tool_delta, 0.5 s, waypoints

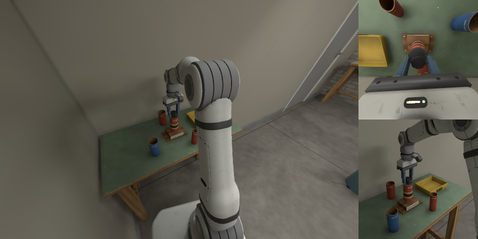R -35 441 592, 0 100 0, -83 0 -56, 47. Base. Camera 624, 0 64 77, 100 0 0

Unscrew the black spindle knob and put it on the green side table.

R500500499500500425454 B500500500
